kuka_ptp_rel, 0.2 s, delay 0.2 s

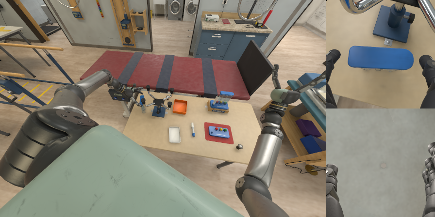R joints 30 -1 11 69 -22 40 -126, 774 -236 1308, 63 10 77, 26 91 -33, 126, tips 0 -75 145, 23 74 147, 0 74 147, -23 74 147. L joints 28 64 -34 53 -66 28 100, 523 512 917, 39 -58 -72, -83 -56 0, 118, tips 0 69 145, 23 -103 129, 0 -67 146, -23 -102 129. Torso joints 873. Base. Head 32 53. Camera 118 42 1591, 50 31 -81, 53 -85 0

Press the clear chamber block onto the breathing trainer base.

L: PTP_REL {A1 0.41, A2 -0.24, A3 -0.46, A4 -0.72, A5 -0.08, A6 0.17, A7 -0.44}
L: GRIP(95.4)
L: SET_thumb({thumb_x 0.0, thumb_y 0.6, thumb_z -0.9})
L: SET_index({index_x 0.0, index_y -0.5, index_z 0.6})
L: SET_middle({middle_x 0.0, middle_y -2.3, middle_z -1.7})
L: SET_ring({ring_x 0.0, ring_y -1.5, ring_z -0.4})
